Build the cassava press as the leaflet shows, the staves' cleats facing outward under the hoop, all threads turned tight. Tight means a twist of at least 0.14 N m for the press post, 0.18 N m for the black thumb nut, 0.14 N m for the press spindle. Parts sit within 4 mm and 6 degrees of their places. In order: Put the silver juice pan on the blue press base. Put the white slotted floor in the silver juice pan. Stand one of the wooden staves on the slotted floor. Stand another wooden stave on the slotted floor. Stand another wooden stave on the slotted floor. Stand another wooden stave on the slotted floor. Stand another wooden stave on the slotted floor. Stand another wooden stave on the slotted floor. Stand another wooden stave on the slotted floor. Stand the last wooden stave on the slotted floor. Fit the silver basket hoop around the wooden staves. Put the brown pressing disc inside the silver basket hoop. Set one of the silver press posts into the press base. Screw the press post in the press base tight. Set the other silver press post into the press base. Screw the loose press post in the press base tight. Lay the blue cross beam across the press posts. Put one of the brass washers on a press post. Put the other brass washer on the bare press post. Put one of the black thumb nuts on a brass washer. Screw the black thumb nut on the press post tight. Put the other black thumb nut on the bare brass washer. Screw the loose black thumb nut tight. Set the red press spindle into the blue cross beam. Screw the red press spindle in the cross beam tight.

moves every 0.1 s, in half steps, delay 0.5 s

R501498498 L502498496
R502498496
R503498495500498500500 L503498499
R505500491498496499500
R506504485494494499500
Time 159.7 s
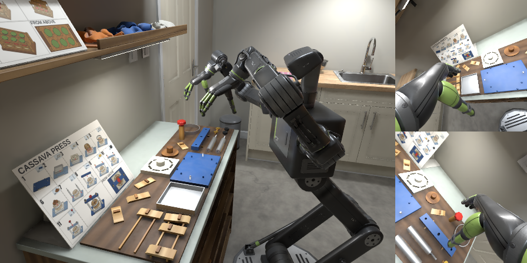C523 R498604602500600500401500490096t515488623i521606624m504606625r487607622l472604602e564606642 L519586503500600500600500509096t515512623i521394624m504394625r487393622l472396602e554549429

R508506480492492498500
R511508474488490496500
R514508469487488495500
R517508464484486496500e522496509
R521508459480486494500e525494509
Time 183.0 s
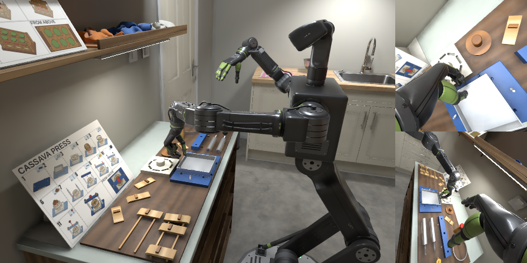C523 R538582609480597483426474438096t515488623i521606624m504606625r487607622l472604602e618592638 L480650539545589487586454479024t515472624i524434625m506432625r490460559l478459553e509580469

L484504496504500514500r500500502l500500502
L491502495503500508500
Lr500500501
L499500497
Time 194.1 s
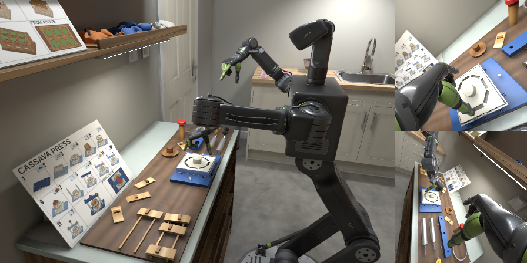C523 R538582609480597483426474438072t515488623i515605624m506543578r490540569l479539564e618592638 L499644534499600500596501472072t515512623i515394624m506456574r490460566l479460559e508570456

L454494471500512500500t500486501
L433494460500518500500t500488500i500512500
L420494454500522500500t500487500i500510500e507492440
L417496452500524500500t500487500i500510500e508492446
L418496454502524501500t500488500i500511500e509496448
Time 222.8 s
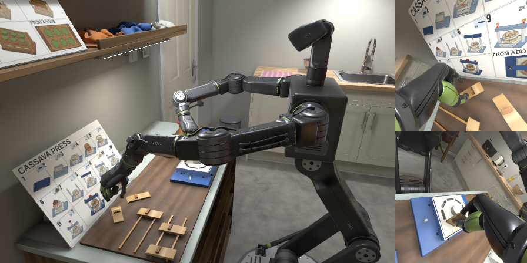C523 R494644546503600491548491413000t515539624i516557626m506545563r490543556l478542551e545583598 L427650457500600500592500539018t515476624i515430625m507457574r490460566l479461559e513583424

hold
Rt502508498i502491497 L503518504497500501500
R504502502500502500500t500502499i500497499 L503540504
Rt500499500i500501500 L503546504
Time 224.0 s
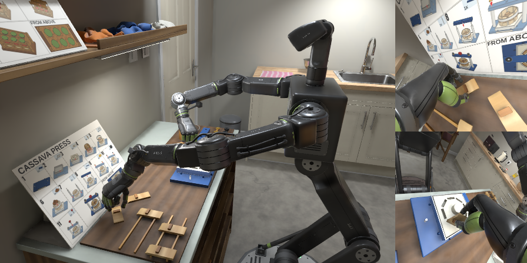C523 R493646545504600495547493412003t515535624i515561626m506545564r490543556l478542551e544583595 L427662458500600499592500539018t515476624i515430625m507457574r490460566l479461559e513589427

Rm500500502l500500502 Lt500499500i500502500
Rm500500502l500500502 Lt500495499i501506498m500500499r500500499l500500499
Rr500501501 L504498502t501491498i502510497m500500497r500500497l501500497
Rr500501501 Lt501490497i502511496
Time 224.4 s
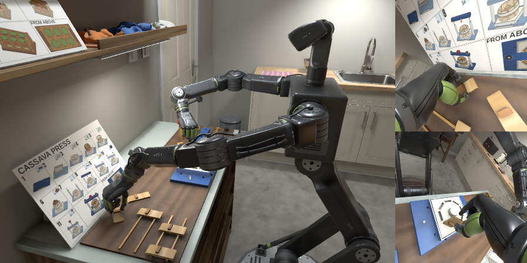C523 R493638545504600495548494412013t515527624i515567626m507544570r490541561l479539556e544578596 L427664458500600499592501539011t515472624i515434625m507457574r490460566l479461559e512589428

Rr500501501 Lt501488497i501511497m500500497r500500497l501499497
Lm500500497r500500497l501499497
Lm500500497
R504496500500502500500 L504494502t501489497m500500497r500500497l500500498
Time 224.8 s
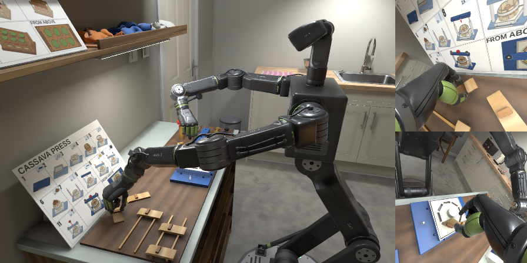C523 R493636545504600495548494412013t515527624i515567626m507543573r490539565l479539559e544577596 L427664458500600499592501539010t515471624i515436625m507457573r490460565l478461559e512589428

R510488498505514503500 L504480502m500500497r500500497l500500498
R516476495512528504500 L507464504502502501500
R524464492518542505500 L522450518507510499500m500500497r500499498l500499498
R529456488520552506500e532436537 L540448535514518494500
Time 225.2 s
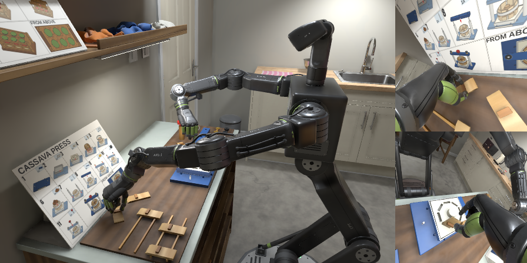C523 R493636545504600495548493412013t515527624i515567626m507543574r490540566l479539560e544577596 L427664458500600499592501539009t515470624i515436625m507457569r490460561l479460555e512589428

R531454489519556508500e536424530 L555452549523526492500
R531454489516556508500 L564456559527532492500t500497499i501503499m500499499r499499499l500499499
R530456491508554511500 L568460560527534492500t499505503i499496503m499500510r500501509l500502508
R519470494500536509500 L542474540517522493500t499505503r500501509
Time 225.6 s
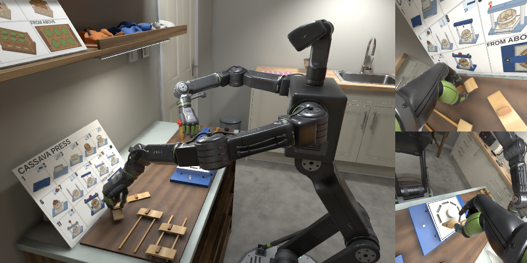C523 R495633544502600501535500406013t515527624i515567626m507543574r490540566l479539560e546574600 L428659459500600500593500537009t515470624i515436625m507457566r490460558l479460553e513588426

L517490516t499502502i499498502
L503500504503502499500t499497501i500503501
Lt500495500i501505500
Lt500495500i501506500
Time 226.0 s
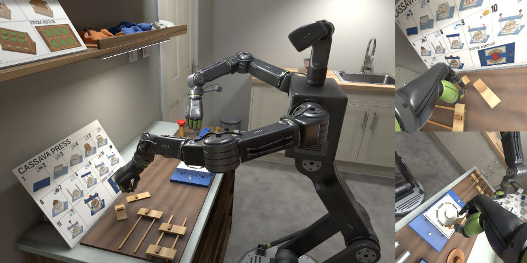C523 R501623542499599515495515401013t515527624i515567626m507543574r490540566l479539560e554559607 L440650470506598516598491517000t516460621i517446623m507456564r490459557l478459551e517583416

Lt500495500
L498496495497496501500t500501500i500501500
L477500479486486504500t500506500i499495500
L458506464478474507500t500512500i498487501
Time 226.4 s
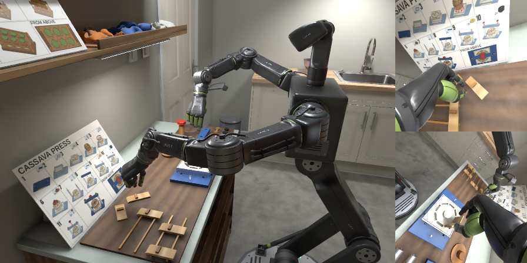C523 R502621542498599514483514402013t515527624i515567626m507543574r490540566l479539560e558554609 L444648473510597521599488510000t515463624i516444626m506457574r490460566l478461559e519583413

L448508457475470509500t500515500i498482500
L453506460476472508500i499487499
L470502471483480507500
L484500483488488505500
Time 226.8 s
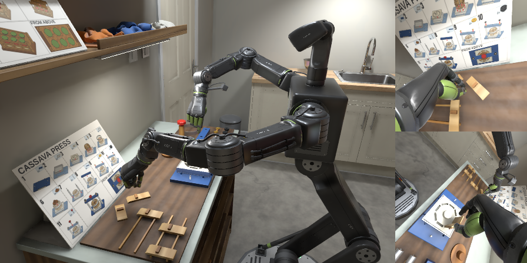C523 R502621541498599514484514402013t515527624i515567626m507543574r490540566l479539560e558554609 L443648472509598520599489512000t515460625i517447626m506457574r490460566l478461560e519583413

L494500490494494503500
L497498496497496501500
L499498497
hold
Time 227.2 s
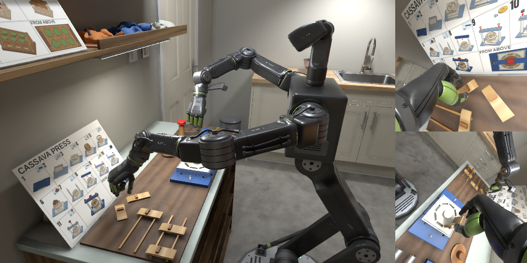C523 R502621542498599514484514402013t515527624i515567626m507543574r490540566l479539560e558554609 L431650463501600503594498534017t515476625i515431625m506456574r490460566l478461560e514584422

hold
L502518501499500502500
L502538501
L502546501e496518516
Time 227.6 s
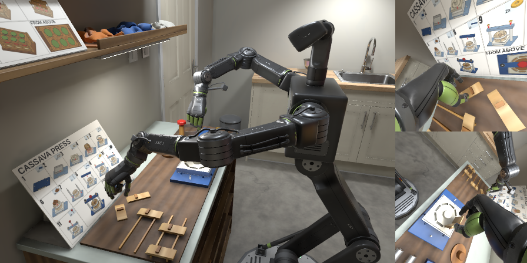C523 R502621541498599514484514402013t515527624i515567626m507543574r490540566l479539560e558554609 L430650461500600500593500537018t515476625i515430625m506456574r490460566l478461560e514584423

L502540501
L502532501
L504526500t500494500i500504500
L504516502
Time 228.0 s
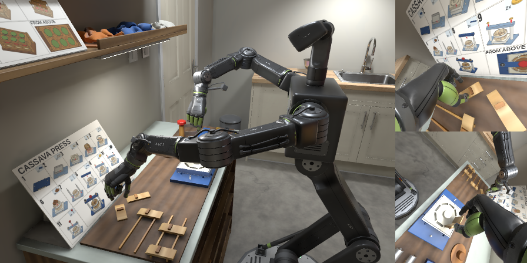C523 R502621542498599514484514402013t515527624i515567626m507543574r490540566l479539560e558554609 L430653461499600500593501537018t515476625i515430625m506456574r490460566l478461560e513585424

L502506501t500494500i500504500
Lt500495500i500504500
Lt500495500i500504500
Lt500498499i500502499
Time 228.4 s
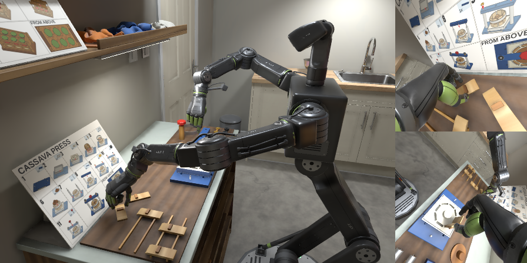C523 R502621542498599514484514402013t515527624i515567626m507543574r490540566l479539560e558554609 L430662461499600500593501537018t515476625i515430625m506456574r490460566l478461560e513589426

Lt501494498i501506498m500500499r500500499l500499499
Lt501490496i501510497m500500497r500500497l501500497
Lt501488496i501511497l501499497
Lt501489497m500500497r500500497
Lm500500497r500500497l501499497
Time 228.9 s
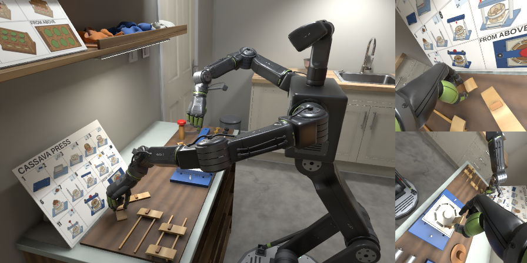C523 R502621542498599514484514402013t515527624i515567626m507543574r490540566l479539560e558554609 L430664461499600500593501537010t515470625i515434626m506457574r490460566l478461560e513590427

Lm500500497
Lm500500497r500500497
Lm500500497r500500497l500500498
L503496499
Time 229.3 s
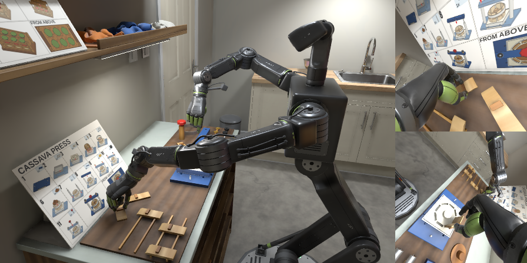C523 R502621542498599514484514402013t515527624i515567626m507543574r490540566l479539560e558554609 L430664461499600500593501537008t515469624i515435625m506457572r490460564l479461557e513590427

Lm500500497r500499497l500500498
hold
hold
R509488500497514505500 L504480502m500499498r499499499l500499499
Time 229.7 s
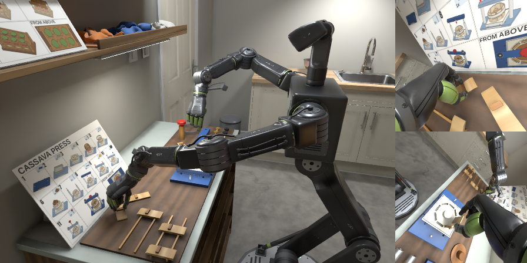C523 R502621542498599514484514402013t515527624i515567626m507543574r490540566l479539560e558554609 L430664461499600500593501537008t515469624i515435625m506456568r490460561l479460554e513590427

R517476498494528511500 L507460504500502500500
R525464495490542515500 L526446520508510497500
R530458495488550519500e555432511 L545446539519522494500t500490497r500499499l500499499
R531456493483548520500e561422500 L559452551524530492500
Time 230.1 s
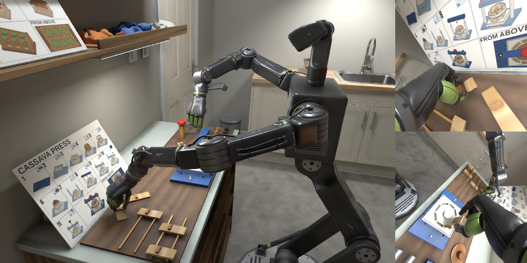C523 R502621542498599514484514402013t515527624i515567626m507543574r490540566l479539560e558554609 L430664461499600500593501537008t515469624i515435625m506456565r491459557l479460552e513590427

R529458493478544520500e561422491 L565456557528532490500
R527464496476538519500e556446498 L563464556526532489500
R527470496476532516500e543490521 L553466553524530492500
R526474498475528514500e528542551 L552468552524528492500
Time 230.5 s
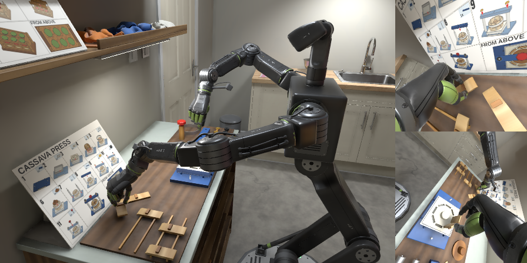C523 R504617541494599511465508407013t515527624i515567626m507543574r490540566l479539560e564548612 L432658462500600502594499535009t515469624i515435625m506455563r490458557l479459551e514587423

R526470498468528517500 L558464558526530489500
R528464499461528522500 L568460565529536488500
R522476498463524523500 L573458568531538489500
R510492494470518518500 L575456569532538490500e507506490
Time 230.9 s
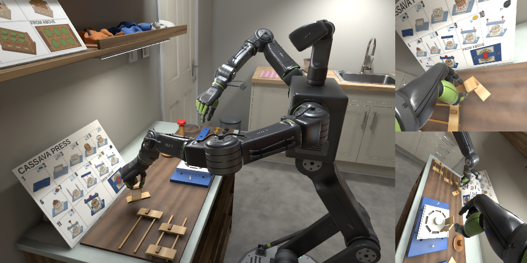C523 R509609539481598501437489423013t515527624i515567626m507543574r490540566l479539560e578532612 L445648474509598519599489512009t515469624i515435625m506455563r490458556l478458550e518583413

R498510490483510511500 L575458569533540488500e500506500
R491520491 L570458569533540488500
R490518493 L571458571533538488500
R495510497 L572460569532538487500
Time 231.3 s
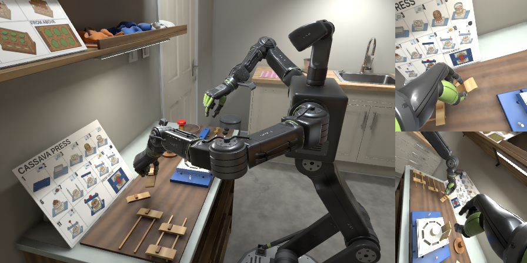C523 R514602538467593484426464444013t515527624i515567626m507543574r490540566l479539560e584546625 L457641487521592534597482486009t514469624i515435625m506455563r490458556l478458550e521583409

R500504500 L575460571532540487500
L575458573533538488500
L573458572532538490500
L569460570531538489500
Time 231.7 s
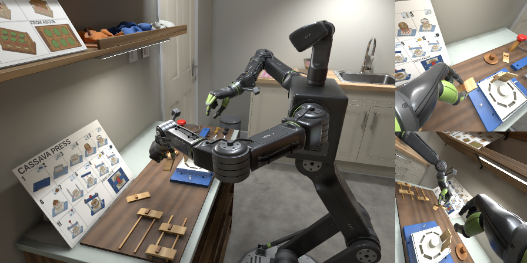C523 R514603536457587475425450456013t515527624i515567626m507543574r490540566l479539560e582559629 L474632502540580545587482455009t514469624i515435625m506455563r490458556l478458550e522585408

L553470553523528490500e484524544
L535482532514518494500
L518490516508508497500
L511494508505504498500
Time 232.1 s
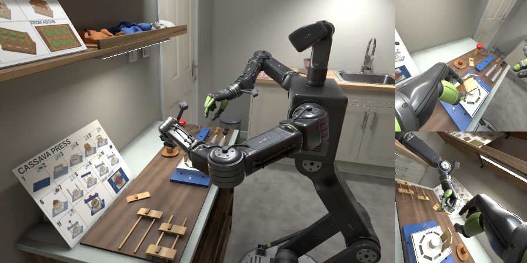C523 R513604536457587475425450456013t515527624i515567626m507543574r490540566l479539560e581560629 L490623518559564548570489429009t514469624i515435625m506455563r490458556l478458550e520592413

L505494503
L504496500
hold
L503498499500500500500
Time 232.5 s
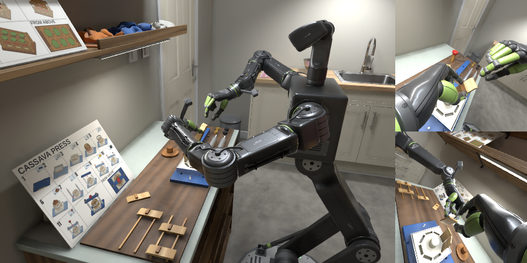C523 R513604536457587475425450456013t515527624i515567626m507543574r490540566l479539560e581560629 L501616529573552544552499415009t514469624i515435625m506455563r490458556l478458550e517597421

hold
hold
hold
hold
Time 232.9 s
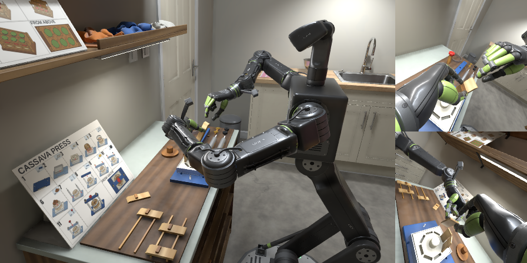C523 R513604536457587475425450456013t515527624i515567626m507543574r490540566l479539560e581560629 L503615530574551544551501414009t514469624i515435625m506455563r490458556l478458550e516598422

L501500498
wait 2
Lt502490497
hold
R501500498t500503500i500497500
R495514493t501504499i501494499
R488530489502498501500t500503500i500497500
R482536486t500503499i500496499
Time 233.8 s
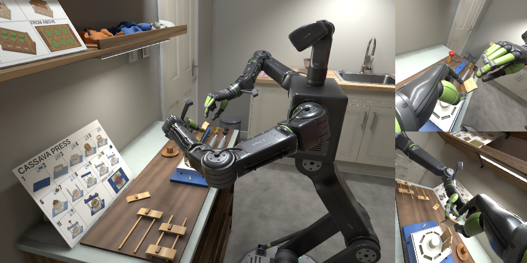C523 R513604536457587475425450456013t515527624i515567626m507543574r490540566l479539560e581560629 L503615530574551544551501414009t514469624i515435625m506455563r490458556l478458550e517598422

R481534488t500501500i500497500
R489524492t500503500i500495500e482516495
R496512498t500502501e491504495
Rt500503500i501496500e496500495
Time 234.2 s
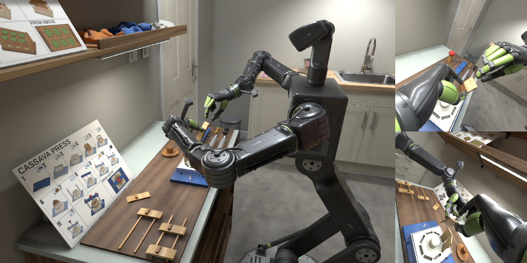C523 R512606535457587475425450456009t515529624i515564626m507543574r490540566l479539560e580561628 L503615530574551544551501414009t515469624i515435625m506455563r490458556l478458550e517598422

Rt500504500i501495500
R503498499t500504500i501495500
Rt500504500i500497500
Rt500502499i500496498
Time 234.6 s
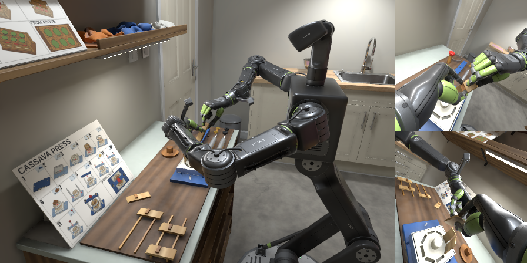C523 R508613533457587475426450455004t515532624i516559625m507543574r490540566l479539560e574566626 L502616530574551544551501414009t515469624i515435625m506455563r490458556l478458550e517598422

Rt500506498i501492497m500500498r500500498l500500498
Rt501510496i502488495m500500497r500500497l501500497
Rm500500497
Rt501511497m500500497r500500497l501501497 Lt500492498i501509498
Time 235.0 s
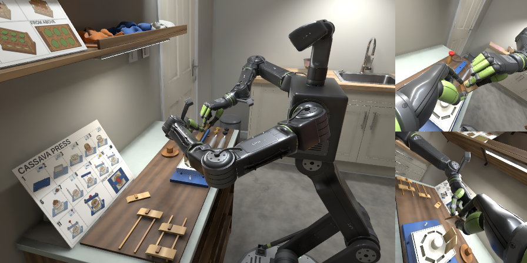C523 R509613533457587475426450455000t515535624i516556626m507543574r490540566l479539560e574566626 L503615530574551544551501414009t515469624i515435625m506455563r490458556l478458550e517598422

Ri502489496m500500497r500500497 Lt500497499i501503499
Rm500500497l500500498 Lt500501500i500499500
Rm500500497r500500497l500500498 Lt500503500i500497500
L499496497t500503500i500496500
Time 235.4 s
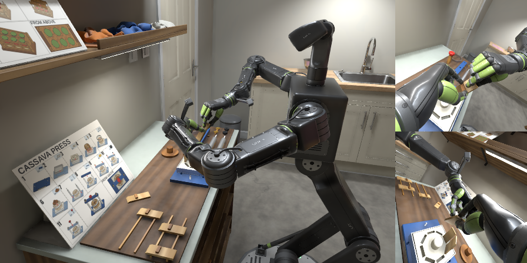C523 R509613533457587475426450455000t515536624i516555625m507543572r490540564l479539558e574566626 L503615530574551544551501414009t515469624i515435625m506455563r490458556l478458550e517598422

Rm500500497r500501497l500501498 L483486489
R499500497 L466474475498498499500t500505500i500497500m500501502r500501502l500501501
R485514490511502492500m500500497l500501498 L456480459488488498500t500508500i500495500m500501506r500501504l500501503
R466532480523504483500m500501498r499501499 L457498444474474498500m500501508l501502506
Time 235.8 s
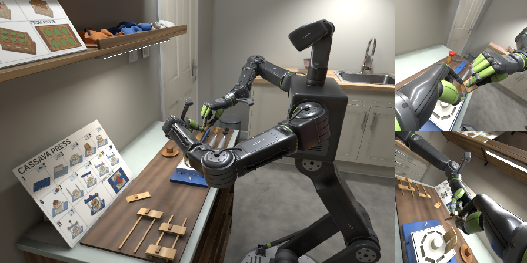C523 R509613533457587475426450455000t515536624i516555625m507543569r490540561l479540555e574566626 L503615530574551544551501414010t515470624i515434625m506455563r490458556l478458550e517598422

R443548468536506474500 L464516436466462496500m500501507r500501507l500501504
R431562459544508469500 L468526431460454495500m500500505r500501505
R433564460544508469500m500501499r500501499l500501499 L472532433457450496500m500500503r500501505l500500502
R439560466540506471500 L473532436455450495500m500499502e520448463
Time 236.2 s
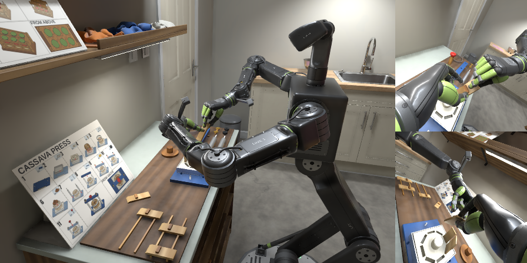C523 R508614532457587476425451455000t515536624i516555625m507544565r490541557l479541552e571565624 L497612527574551545552499415017t515475624i515430625m506456564r490458557l478459551e517595420

R463548480524504484500e453510421 L474530439455452495500e511450479
R489536494510502494500e476534476 L473530440455452495500l500500502
R503524506e489536503 L475532444454450494500m500500501
R503510504e495524506 L476530442454450494500
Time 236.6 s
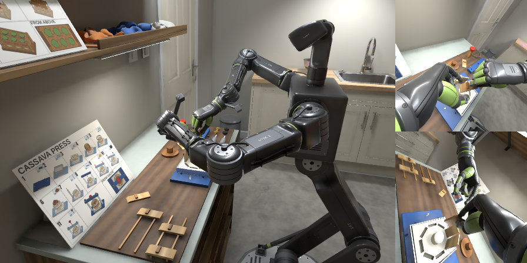C523 R496627526476597503416481449000t515536624i516555625m507545564r490542557l478541551e552552600 L489617513562561550574477437024t515480624i515426625m506457572r490460564l478460556e521586409

R502506501e496520507 L474532439455452495500
Re496520507 L471534439455452495500l501501501
L470532441454450494500
R503500504 L472532442454450494500
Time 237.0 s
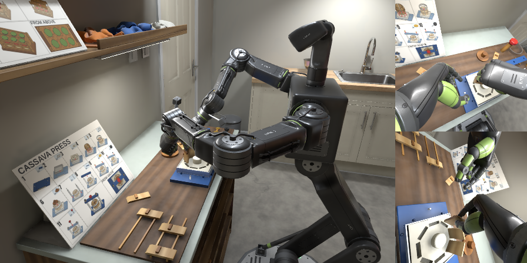C523 R490637523488597519414499449000t515536624i516555625m507545563r490542556l478542551e546554590 L482624501549573548587460472024t515481624i515426625m506456574r490460566l478460558e523578406

L473534443454452494500
L473534443454452494500
L472536442455450492500
L471536444456452493500
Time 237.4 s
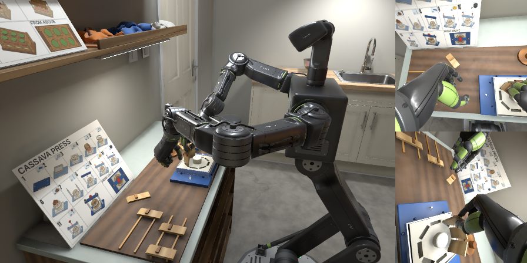C523 R490638523487597518414498449000t515536624i516555625m507545563r490542556l478542551e545558592 L476632487536585538587455519024t515481624i515426625m506457574r490460566l478460559e522573408

L471536444455452495500
L473536445456452493500
Rt503511496r500501500 L479528458464462495500
L487518473475474496500
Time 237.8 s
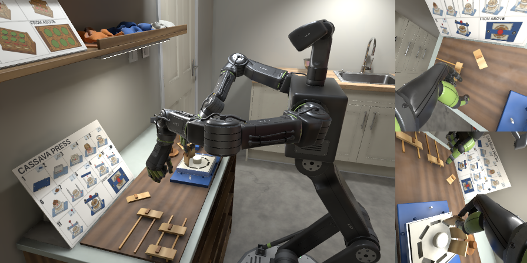C523 R490639523487597518414498449000t515536624i516555625m507545563r490542556l478542551e545559592 L468640473529594519570465562024t515481624i515426625m506457574r490460566l479461560e517571417

L494508486485484499500
L498504490491492500500
L500502496
L503500499498498499500
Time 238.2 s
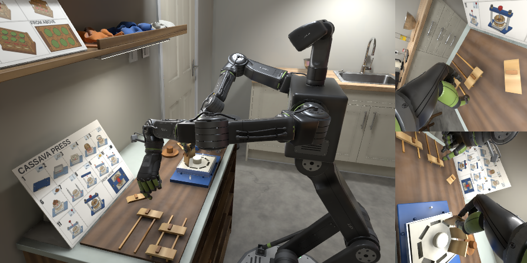C523 R490639523487597518414498449000t515536624i516555625m507545563r490542556l478542551e545559592 L461648459530595500540487591024t515481624i515426625m506457574r490460566l479461560e511576431

hold
hold
L502498501
hold
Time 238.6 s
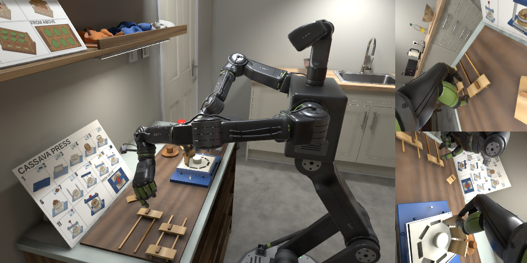C523 R490639523487597518414498449000t516537624i516555625m507545563r490543556l478542551e545559592 L459651455533594492527499596024t515481624i515426625m506457574r490460566l479461560e509580439

hold
R503498499504502500500
R501498498508502497500t501510497
R501500498
R500504500503500499500
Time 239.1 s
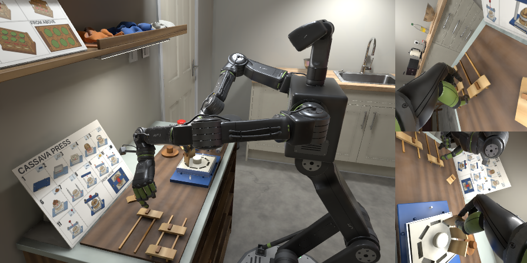C523 R490639523487597518414498449000t516537624i516555625m507545563r490543556l478542551e545559592 L458651454533594491526499596024t515481624i515426625m506457574r490460566l479461560e509580440

R502508501
R504508502 L504496502
R504508500
R505504498
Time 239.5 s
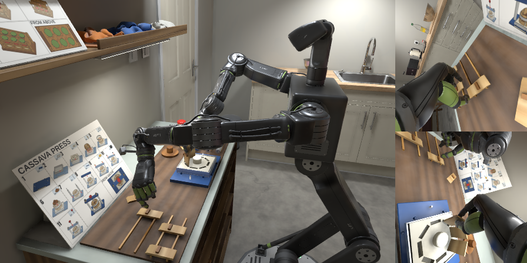C523 R490639523488597522413501450000t515537624i516555625m507545563r490543556l478542551e544558590 L458651454533594491526499596024t515481624i515426625m506457574r490460566l479461560e509580440

R505502498498500499500
R503500504493500496500
R497500510489500494500
R495500513488500493500
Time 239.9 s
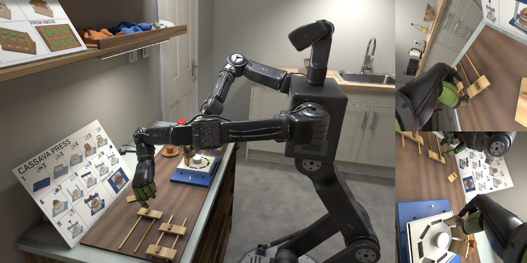C523 R490641523488597523413501450000t515536624i516555625m507545563r490543556l478542551e544559589 L459651454533594491526499596024t515481624i515426625m506457574r490460566l479461560e509580440

R495502513486500493500
R495502513486500493500
R496502512488500493500
R496502512488500493500
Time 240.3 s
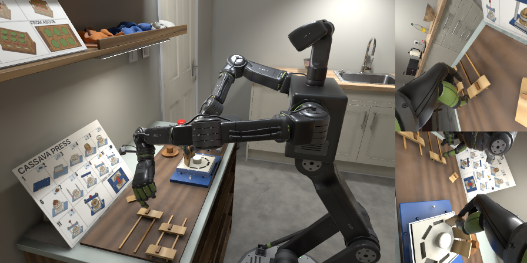C523 R490642523490598520413502450000t515536624i516555625m507545563r490543556l478542551e544560590 L459651454533594491526499596024t515481624i515426625m506457574r490460566l479461560e509580440

R498504512488500493500
R500506509492500498500
R504508505496500503500
R506506501498500504500
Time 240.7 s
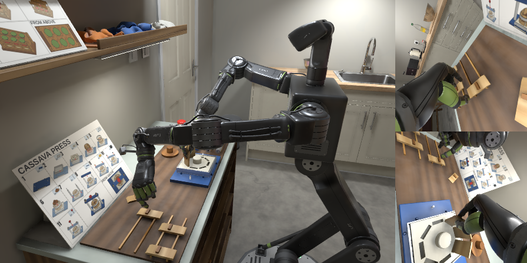C523 R489643525496599510414502450000t515536624i516555625m507545563r490543556l478542551e545563595 L458651454533594491526499596024t515481624i515426625m506457574r490460566l479461560e509580440

hold
hold
Ri502490497 L502500501
Rt501505499i501495499 L502518501e497508514
